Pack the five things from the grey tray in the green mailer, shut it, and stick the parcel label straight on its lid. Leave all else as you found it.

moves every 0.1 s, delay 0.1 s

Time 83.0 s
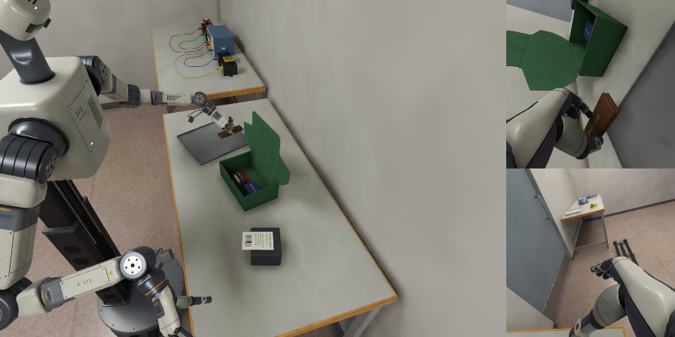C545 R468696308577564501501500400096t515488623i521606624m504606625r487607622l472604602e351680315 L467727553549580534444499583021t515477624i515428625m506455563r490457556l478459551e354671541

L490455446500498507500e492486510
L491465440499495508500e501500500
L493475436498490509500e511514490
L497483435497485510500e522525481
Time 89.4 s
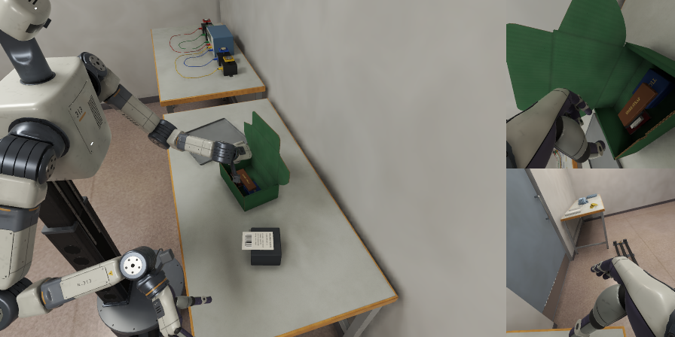C545 R468696308577564501501500400096t515488623i521606624m504606625r487607622l472604602e351680315 L481711475472580553412500453033t515486624i515420625m506456574r490460566l479461559e406684484

Lt500519500i504481500m498475542r498488541l501500525
Lt500521498i505483499m498452543r497461553l497477545
Lt500515497i504487497m499444526r497436538l490443538
Lm500467508r500453514l492438515
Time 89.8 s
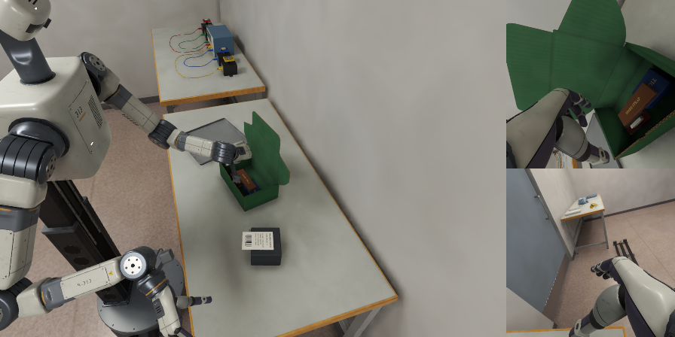C545 R468696308577564501501500400096t515488623i521606624m504606625r487607622l472604602e351680315 L481711475471580553412500453073t515505625i519401626m504433618r488448609l479459589e406684484

Lm500482500r501477500l497464498
Lt500501500r500488498l501487495
Ll501495497
hold
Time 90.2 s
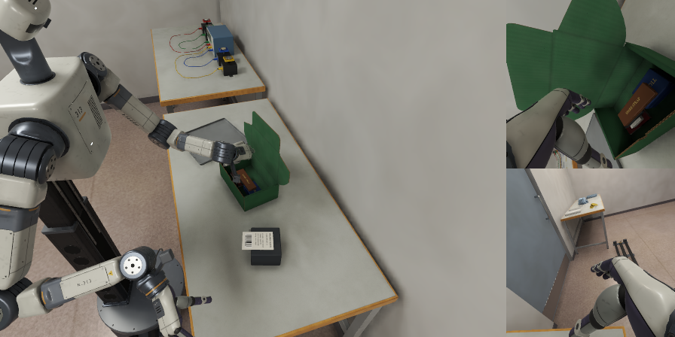C545 R468696308577564501501500400096t515488623i521606624m504606625r487607622l472604602e351680315 L481711475471580553412500453096t515512623i521398625m504395625r488399622l472401605e406684484

Rr500499500
Ri501500500m501500500r500480501l501492504
Ri502500500m502500500r501448487l503463506
Ri502500500r502438457l507439486
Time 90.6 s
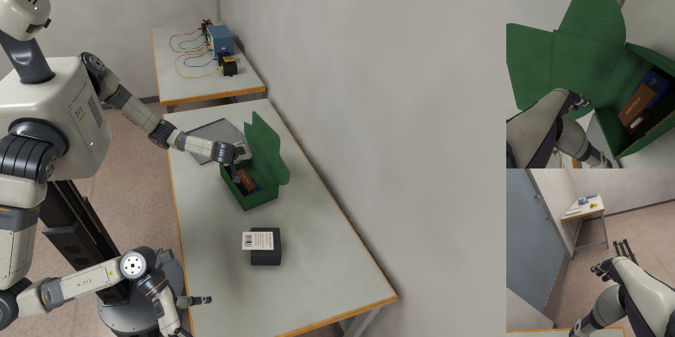C545 R468696308577564501501500400096t515488623i522605624m505606625r488592623l473598605e351680315 L481711475471580553412500453096t515512623i521398625m504394625r487393621l473398604e406684484

Rr502460448l506448460
Rr502488463l504475456
Rr501499488l500497472
Rr500500498l500500492
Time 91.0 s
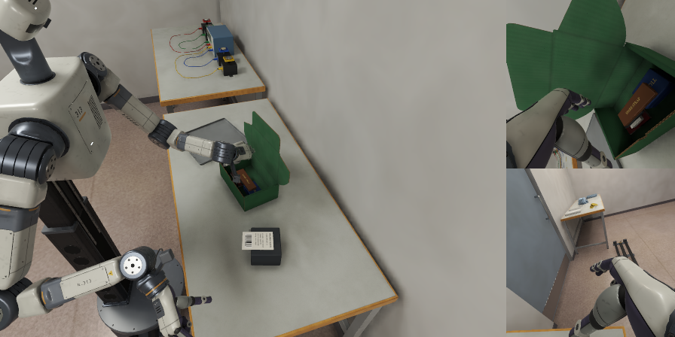C545 R468696308577564501501500400096t515488623i523606624m506606625r490540570l479538566e351680315 L481711475471580553412500453096t515512623i521398625m504394625r487393621l473398604e406684484

Rt500501500m500499500r500500498l501500498 L500499501t500495501i500501500m500505500r500505500l499501500
R497497503r500500498l501500498 L497496504498501498500i501500500m500502500
R493494507r500500498l500501498 L492490508496502496500t500497501i500499500m500503500e490504517
R486490513r500500498 L483480516492504491500i500496499e478509531
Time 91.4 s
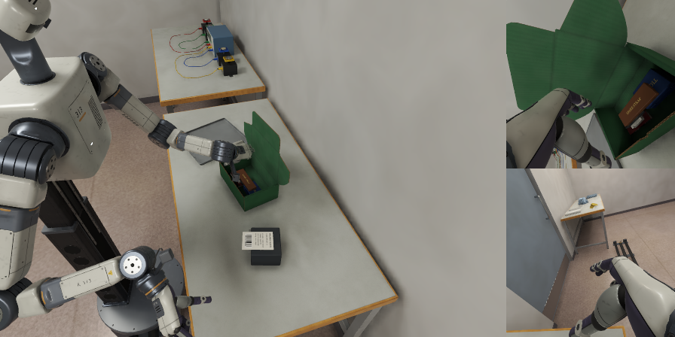C545 R467695309577564501501500400096t515489623i523606624m506606625r490540568l479538561e351680315 L481710476473581552412501453094t515508624i521401626m504397625r487398621l473402606e406684485

R482487517 L475470525488506486500i500498499
R483488516 L468464532486506481500
R488490512 L466461534487506478500
L467463532491503477500
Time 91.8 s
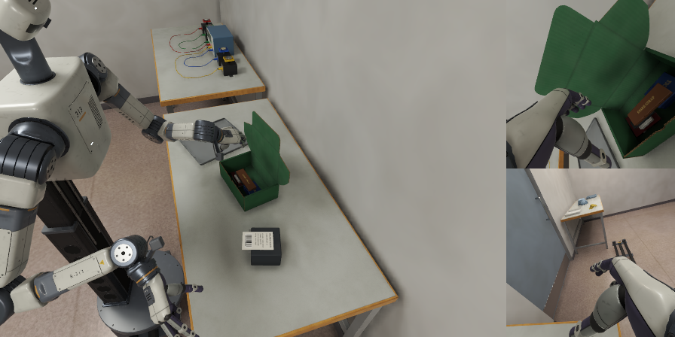C545 R461691314577564501501500400096t515489623i523606624m506606625r490540566l479539560e347680317 L472700484493591540410512459094t515508624i521399625m504398625r487398621l473402606e394688499

R499499502 L471467527494501479500
L478475519496499484500
L487484511498498490500
L494492505
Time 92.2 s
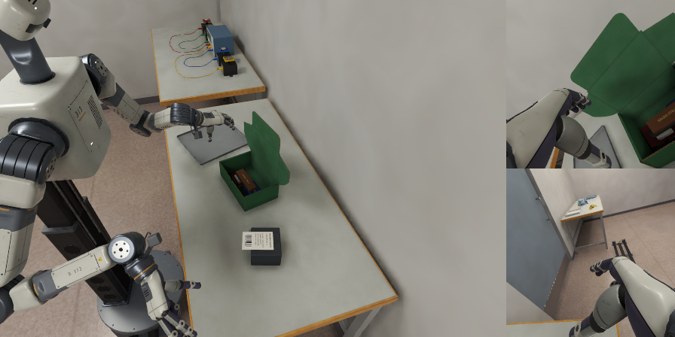C545 R461690315577564501501500400096t515489623i523606624m506606625r490540566l479539560e346680317 L463689493516593533414529459094t515508624i521399625m504398625r487398621l473402606e376690512

hold
L500500500500500500500
hold
hold
hold
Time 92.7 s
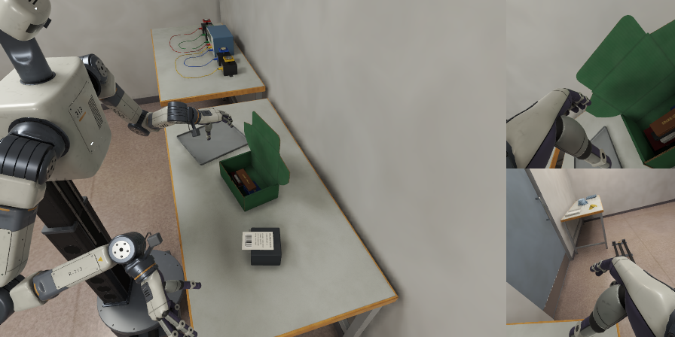C545 R461690315577564501501500400096t515489623i523606624m506606625r490540566l479539560e346680317 L462687494519592533415533458094t515508624i521399625m504398625r487398621l472402606e374690513

B499503500
B497515501
B494531502
B492544502
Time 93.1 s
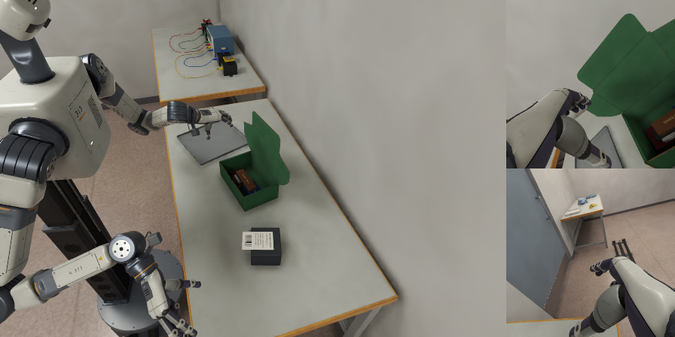C545 R460691317577564502502501400096t515489623i523606624m506606625r490540566l479539560e346680319 L461686496519592534415533458094t515508624i521399625m504398625r487398621l472402606e374690515

B491546502
B492540502
L500500499 B496524502
hold
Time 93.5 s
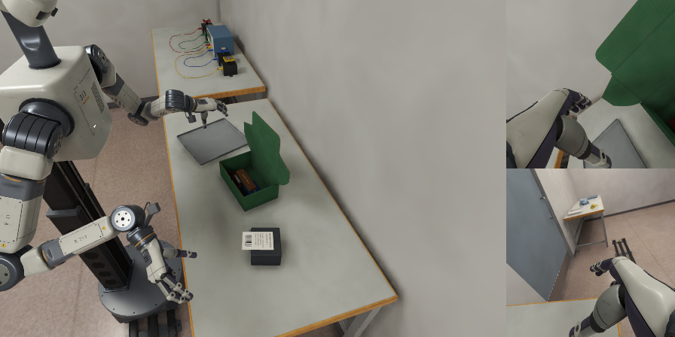C545 R455689339577564501502499400096t515489623i523606624m506606625r490540566l479539560e341680336 L454687517519593532416533457094t515508624i521399625m504398625r487398621l472402606e368690533

hold
hold
hold
hold
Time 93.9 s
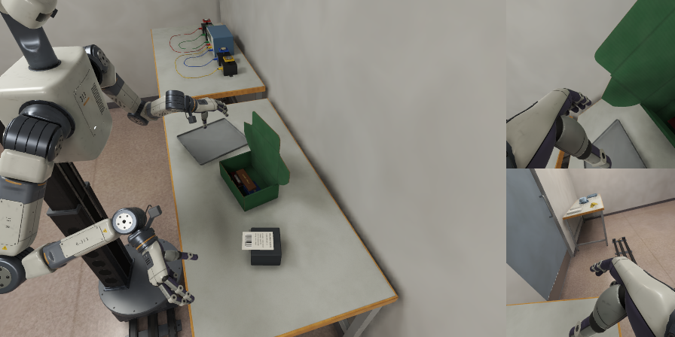C545 R456691336577564502502500400096t515489623i523606624m506606625r490540566l479539560e341680338 L455687515519592533416533457094t515508624i521399625m504398625r487398621l472402606e367690534

hold
hold
hold
hold
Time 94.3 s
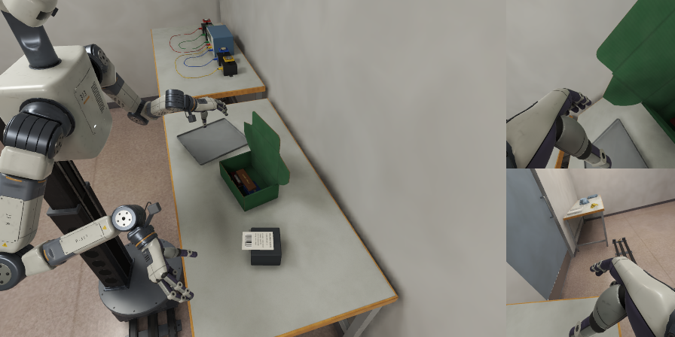C545 R455690337577564502502500400096t515489623i523606624m506606625r490540566l479539560e341680338 L455687516519592533416533457094t515508624i521399625m504398625r487398621l472402606e367690534

hold
hold
hold
hold
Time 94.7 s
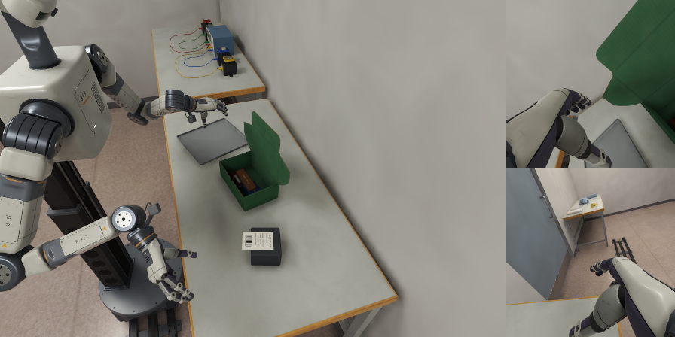C545 R455690337577564502502500400096t515489623i523606624m506606625r490540566l479539560e341680338 L455687516519592533416533457094t515508624i521399625m504398625r487398621l472402606e367690534

R500504499 L500503499
R500508499e500508500 L500508500e500508500
R500515500e500516500 L500515500e501516500
R500521501e501523499 L500521501e501523500
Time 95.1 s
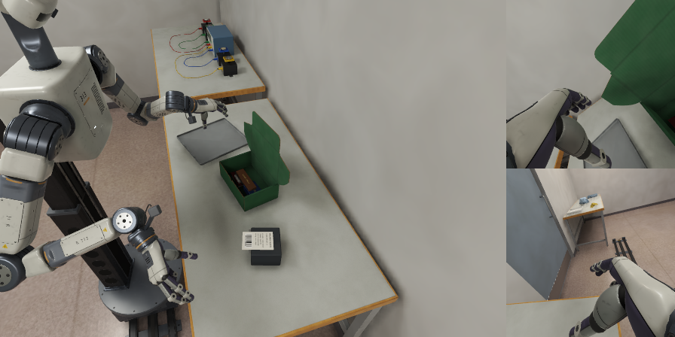C545 R455692337577564502502500400096t515489623i523606624m506606625r490540566l479539560e340681338 L455689516519592533416533457094t515508624i521399625m504398625r487398621l472402606e367690535

R501526501e500525501 L500526500e499525500
R500529500e499525502 L500530500e497525500
R500529499e498525502 L500530500e497525500
R499527500e499524501 L500527500e499524500
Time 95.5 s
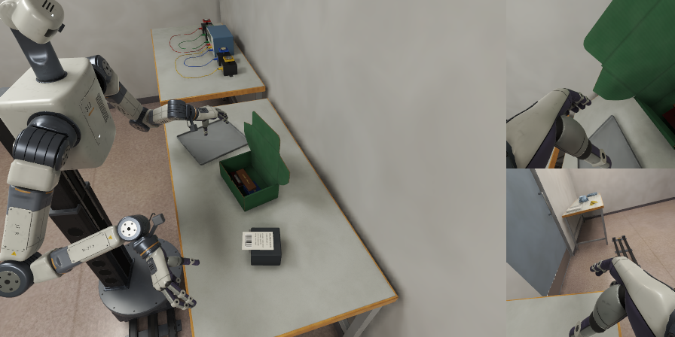C545 R455702337577564502502500400096t515489623i523606624m506606625r490540566l479539560e341690338 L455699516519592533416533457094t515508624i521399625m504398625r487398621l472402606e366699535

R500525500e500524500 L500524500e500524500
R500523500e500524500 L500522500e501524500
R501523500e501524500 L500523500e501524500
R500523500e500524500 L500523500e500524500
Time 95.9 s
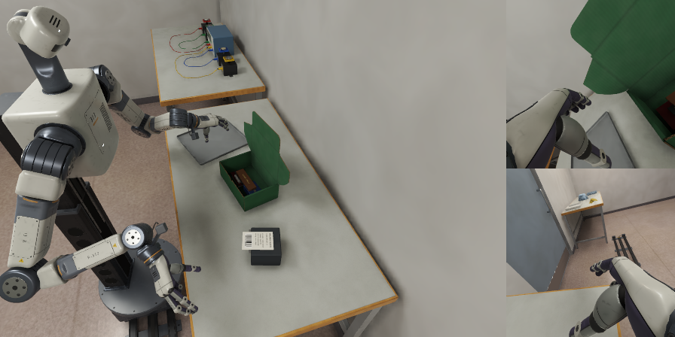C545 R455712337577564502502500400096t515489623i523606624m506606625r490540566l479539560e340699339 L455708516519592533416533457094t515508624i521399625m504398625r487398621l472402606e366709535

R500523500e500523500 L500523500e501523500
R500523500e500523500 L500523500e500523500
R500523500e500523500 L500523500e500523500
R500523500e500523500 L500523500e500523500
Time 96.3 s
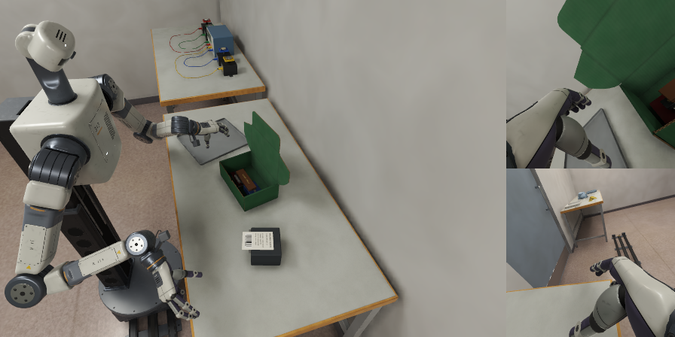C545 R455721337577564502502500400096t515489623i523606624m506606625r490540566l479539560e340708339 L455717516519592533416533457094t515508624i521399625m504398625r487398621l472402606e366717535

R500522500e500523499 L500523500e501524500
R500523500e500524500 L500523500e500524500
R500524500e500524500 L500524500e500524500
R500524500e500524500 L500523500e500524500
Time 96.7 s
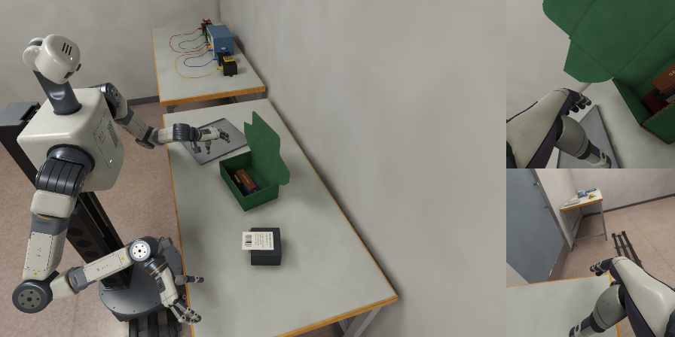C545 R455729337577564502502500400096t515489623i523606624m506606625r490540566l479539560e340716339 L455726516519592533416533457094t515508624i521399625m504398625r487398621l472402606e366726535

R500522500e501524499 L500522500e502524500
R500517500e502523497 L500517500e505524500
R500511500e502516497 L500511500e504516500
hold
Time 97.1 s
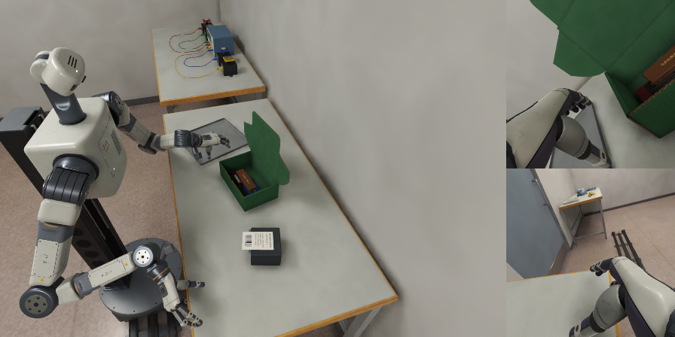C545 R455737337577564502502500400096t515489623i523606624m506606625r490540566l479539560e340725338 L455733516519592533416533457094t515508624i521399625m504398625r487398621l472402606e367735535

hold
hold
hold
hold
hold
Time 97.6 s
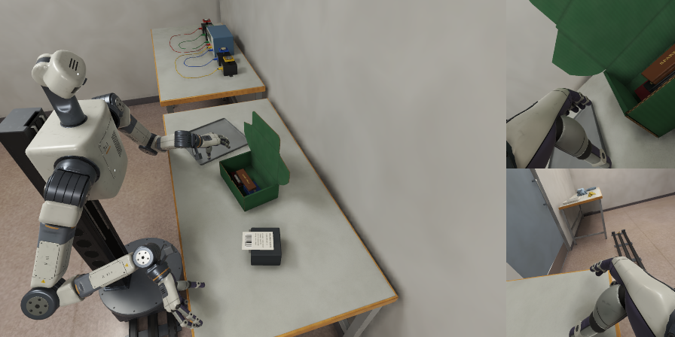C545 R455737337577564502502500400096t515489623i523606624m506606625r490540566l479539560e341727338 L455734516519592533416533457094t515508624i521399625m504398625r487398621l472402606e367737535

R505501503500499499500 L501500500500504501500
R512501507500497498500t500510501i500492501m500494500 L503499500501509502500
R524501516499493496500t500517501i500485501m500488500 L505496500501517503500
R533500524499489493500t500515501i501486501m500488500e520506500 L507494499501524504500t500494500i500506500m500507500r500507500l500506503
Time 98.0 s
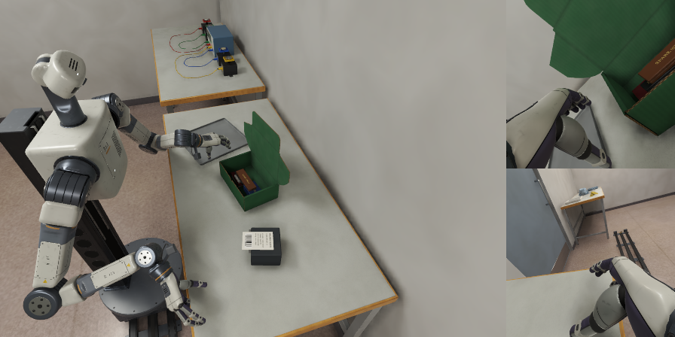C545 R458738339578563504505500400091t515495624i523600625m506602625r490540566l479539560e342728338 L456734516520593532412531463094t515508624i521399625m504398625r487398621l472402606e367736536

R540498533500484490500t500513500i501489500m500488500e523505498 L509492498501529505500t500488500i500512500m500513500r500513500l500512503
R542495538501481489500t500507500i500489500m500488500e524502496 L510490497500530506500t500489500i500511500m500513500r500513500l500512503
R542491544502478491500t500506500i500491500m501488500e528500494 L511488495499530505500t500490500i500511500m500512501r500513500l500511500
R540487547503478493500t500505500i500496500m501495500e532498492 L511487494498530504500t500489500i500511500m500512500r500512500
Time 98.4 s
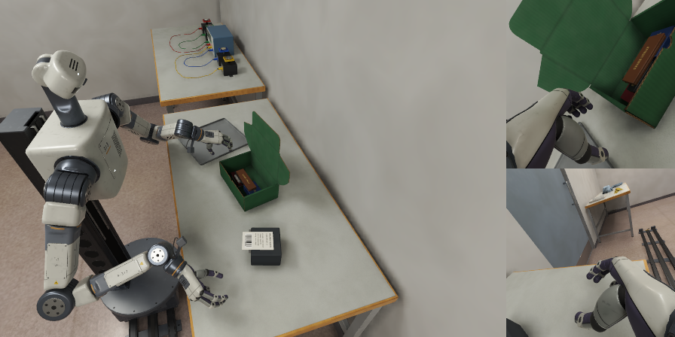C545 R473736352582553520525498403059t515510624i524583626m506585625r490540566l479539560e350730338 L459730515524594525403525498070t515496625i521411626m504411625r487412621l473417611e366730547

R538484551504477495500t500501500m501500500e538496490 L511488492497531502500t500489500i500511500m500512500r500512500l499503498
R536482553505478497500t500508499i500496499m500497499r500501499l500500499e542495491 L511489491496532501500t500490500i500512500m500512500r500512500l499508499
R535482555504478499500t500501500i500498500m500497500r500501500e546493493 L510494491496532500500t500490500i500512500m500511500r500510500l500505500
R534482556504478499500t500507500i500496500m499495500r500500499e549492496 L509498491497532499500t500490500i500506500m500505500r500505500l500505500
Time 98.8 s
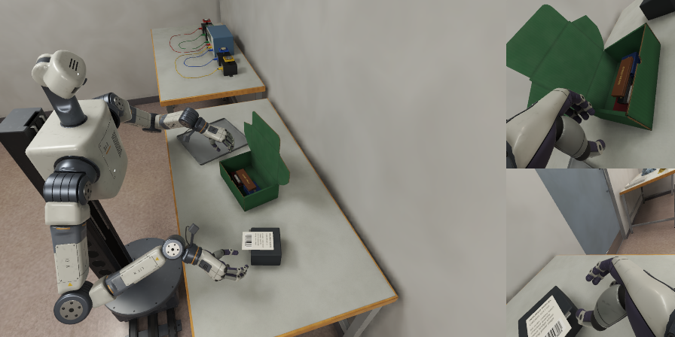C545 R487730372576547545551501414048t515516624i524579625m507580625r490540566l479539560e364729335 L463726511528595512409523536042t515483625i521426626m504427626r487428621l472426609e367721558

R535482559504478499500t500498500i500501500m499500500r500500501e551491500 L507502491498531499500t500500499r500503500l500503500
R535483560504478499500m500501500e553491504 L506504491499531499500t500495499i500505499m500503499
R535484560504478499500t500496500 L506506491500531501500t500496500i500502500m500502500
R534486559504478498500 L506506492500531502500t500493499i500503499
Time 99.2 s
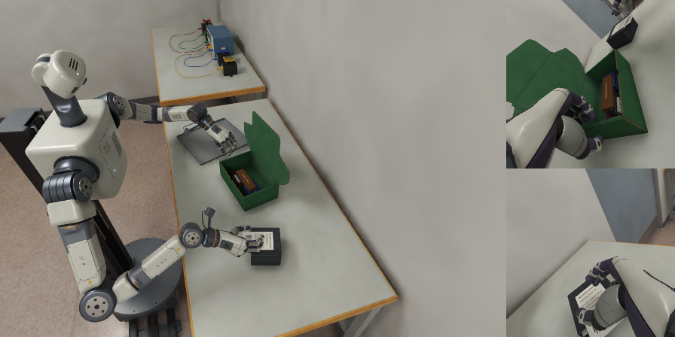C545 R499724395561543567573504431049t515515624i524579625m506579625r490540566l478539559e383726336 L466727507531595498431524568029t515477624i521433625m504432625r487432621l472430609e368713565

R534486559504478497500 L506505492501531503500t501488497i500506498m500503499
R534486559505478497500 L505505492501529503500t499500500i500499500m500501500
R534486558506479496500 L504504493501523502500t499504501
R533487557507479496500 L503503495500515501500m500499501
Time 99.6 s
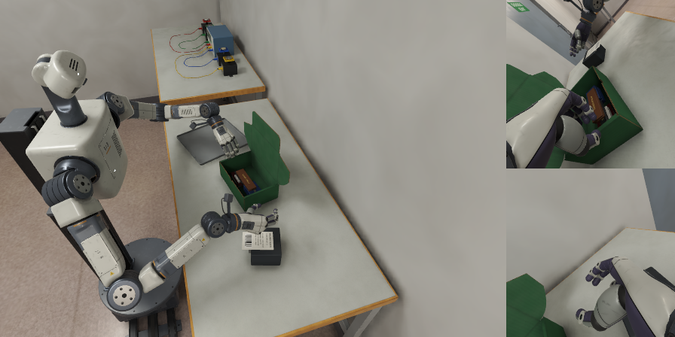C545 R511718418541537583589504454050t515514624i524579625m506579625r490540567l478539559e402722341 L468729504525596489461521589021t515470623i521435625m504434625r487432621l472430609e377710564

R530489553506481496500e548470516 L501502498500508501500t500502501m500499500
R525491546505483496500e544465513
R518494533504488497500
R511496520503493498500
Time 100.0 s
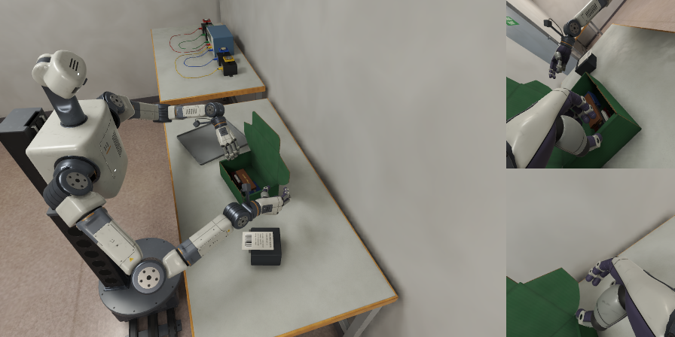C545 R521714437521529593597502477050t515514624i524579625m506579625r490540567l478539559e420712348 L468729503523596486470520593026t515474625i521433625m504433625r487432621l472430609e381710563

R505499509
R501500503500499500500
hold
R500500500
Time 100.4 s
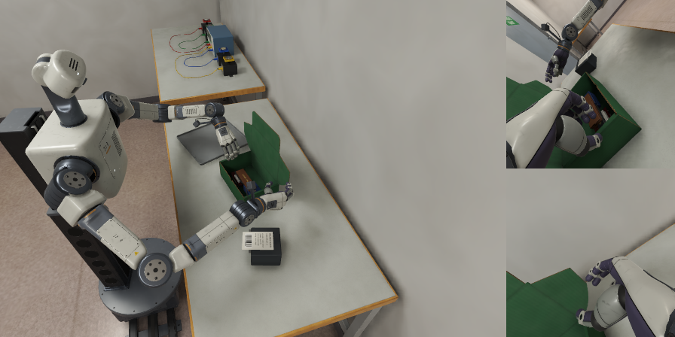C545 R523714441518527595598501481050t515514624i524579625m506579625r490540567l478539559e425707350 L468729503523596486470520593026t515474625i521433625m504433625r487432621l472430609e381709563

hold
R502500502 L500502501
R506500504 L499506501
R511500508 L499512502
R516500511 L499517502
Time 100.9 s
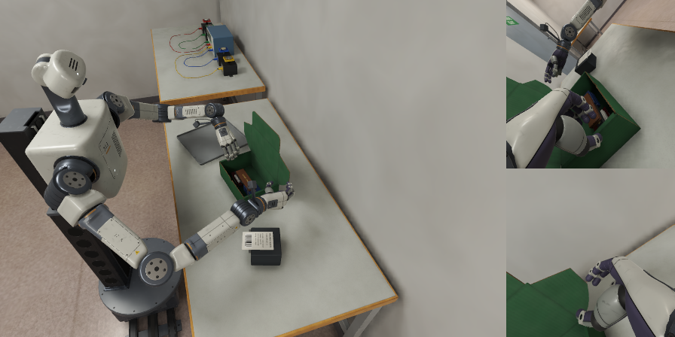C545 R524714442518527595598501481050t515514624i524579625m506579625r490540567l478539559e425707351 L468731503523596486470520593026t515474625i521433625m504433625r487432621l472430609e380710563

R514500514 L500518502
R507500514 L500515500
R500500513 L500510500
R496500510
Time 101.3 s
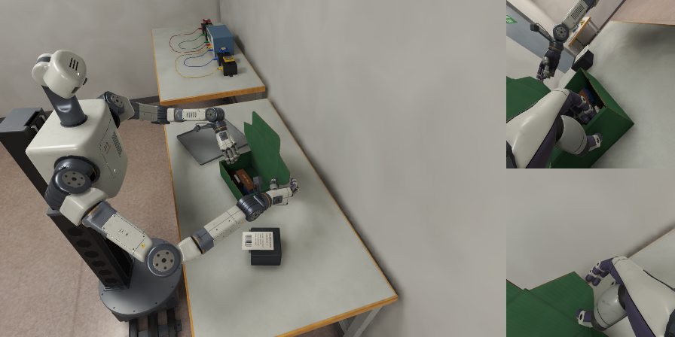C545 R528714447518527595598501481050t515514624i524579625m506579625r490540567l478539559e429705356 L468737504523596486470521593026t515474625i521433625m504433625r487432621l472430609e379712562

R496500508
hold
hold
hold
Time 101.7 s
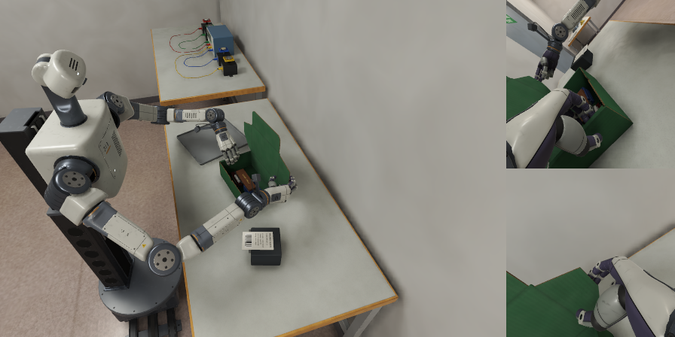C545 R527714449518527595598501481050t515514624i524579625m506579625r490540567l478539559e429707358 L468737504523596486470520593026t515474625i521433625m504433625r487432621l472430609e378712562

Lt500494500i500504500m500505500r500505500l500505500
hold
Lt500494500i500504500m500505500r500505500l500505500
Lt500495500i500504500m500505500r500505500l500505500
Lt500495500i500504500m500505500r500505500l500505500
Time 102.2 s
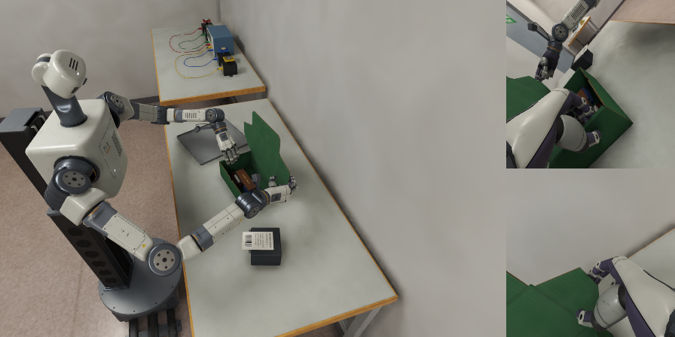C545 R527714449518527595598501481050t515514624i524579625m506579625r490540567l478539559e429707358 L468737504523596486470520593015t515467625i521437625m504438625r487438621l472435609e378712562

Lt500495500i500504500m500505500r500505500l501505500
Lt500500499i500504500m500505500r500505500l501505500
Li500505500m500505500r500505500l500505500
Lt501491497i500502499m500501499l500504500
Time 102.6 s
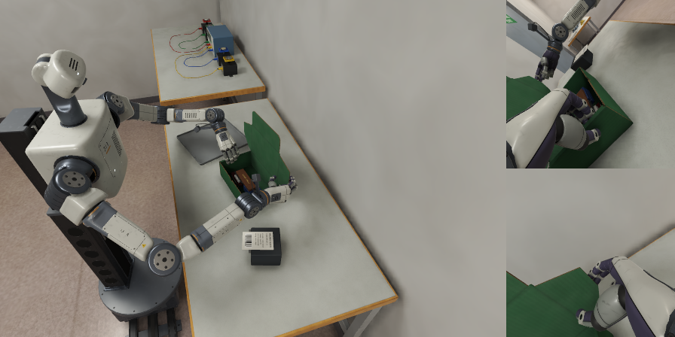C545 R527714449518527595598501481050t515514624i524579625m506579625r490540567l478539559e429707358 L468737504523596486470520593008t515466625i521441626m504444626r487444622l473442609e378712562

Lt502477493i500507497m500503498
Lt504467486i499513494m500506496
Lt504466484i499516493m501509496r501506498
R496500500 Li499518492m501510495r501507497
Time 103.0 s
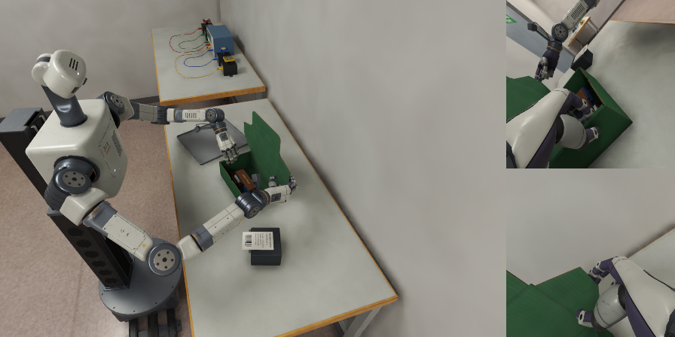C545 R527714449518527595598501481050t515514624i524579625m506579625r490540567l478539559e429707358 L468737504523596486470520593004t516461624i521441625m504443625r487445622l473445609e378712562

R491499500500502501500 Lt503469485
R483499500498505501500 Lr501507497
R476497500497509502500
R472496500496513502500e473536513
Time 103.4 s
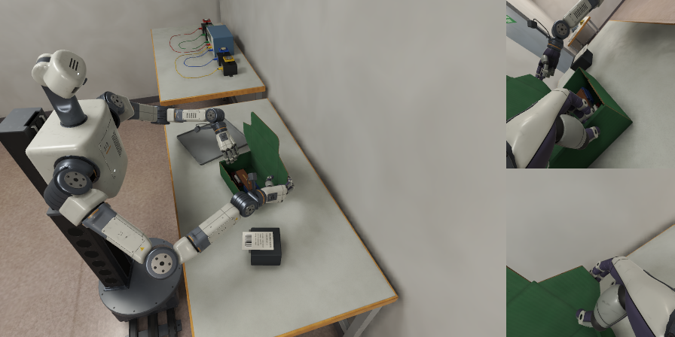C545 R523714449521529593597502477051t515514624i524579625m507581625r490540567l478539559e426712359 L468737504523596486470520593004t516462624i522442625m504444625r487446622l473445609e378712562

R471494502496515502500m500498500
R472494507495515503500
R473495512496514503500 Li498516493
R474496517496514504500
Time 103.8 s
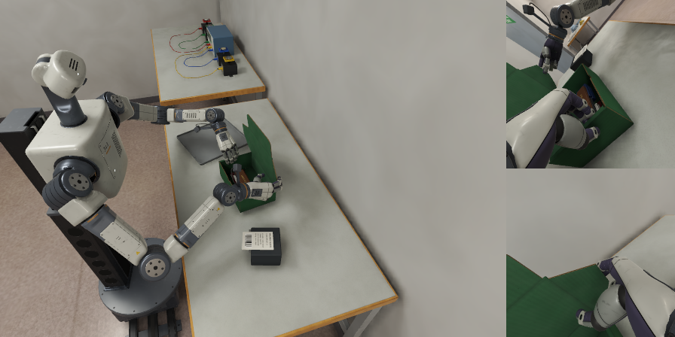C545 R513712449537535586591503460051t515514624i524581625m507580625r490540567l478539559e417724365 L468737504522597487470520593004t515462624i521443625m504444625r487445622l473445609e379712562

R475497521496514504500i500498500e492515533
R477497525496514504500i500498500e500507531
R479499527497514504500m499495499e506500529
R483498529497514504500e512494530
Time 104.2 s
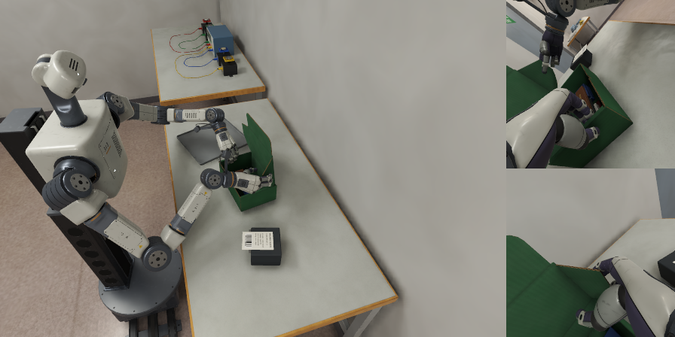C545 R505711456550541576582505443053t515514624i524581625m507582626r490540567l478539559e413730376 L468737504522597487470520593004t515462624i519443625m504444625r487445622l473445609e379712562

R487499531497513505500i499497500m500495499e513492535
R492498532497512505500i499496500e512491540
R495499531498511505500i499495500e508492543
R498499519i500494500m500499500
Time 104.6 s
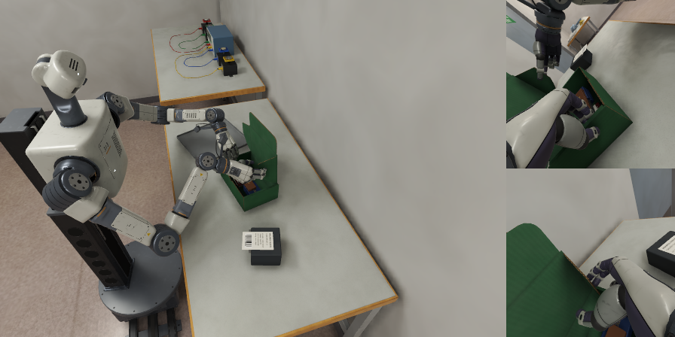C545 R501711465560547565570508429050t515514624i523581625m506578625r490540567l478539559e417728388 L468737504522597487470520593004t515462624i519442625m504444625r487446622l473445609e379712562

R499500499500498499500m500501500e503498493
R504502479501489496500m500502500e502500458
R509503466502483495500e499499438
R513503465503482495500
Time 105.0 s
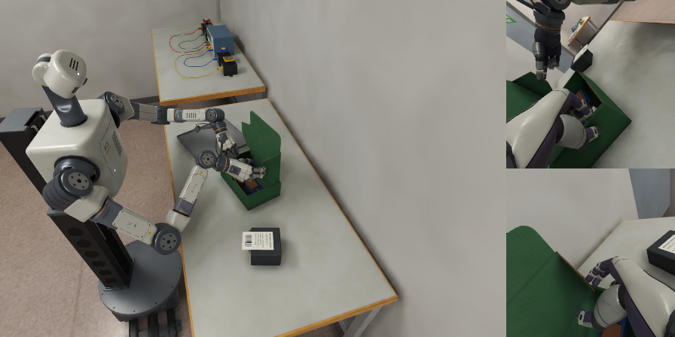C545 R502711464559546567573507432049t515514624i524578626m506578625r490540567l478539559e418727389 L468737504522596486470520593004t516461624i519441625m504444625r487447622l473445609e379712562

R512501472503485495500
R509501483502490497500i500499500
Lt501469485r501506497
R502500498i500501500
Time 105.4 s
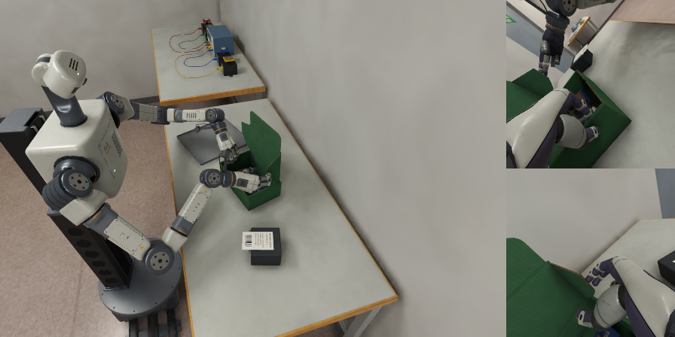C545 R506711455548541578584505446049t515514624i524577625m506579625r490540567l478539559e417726371 L468737503522596486470520593004t516461624i519441625m504444625r487447622l473445609e379712562

hold
hold
Ri500501500
hold
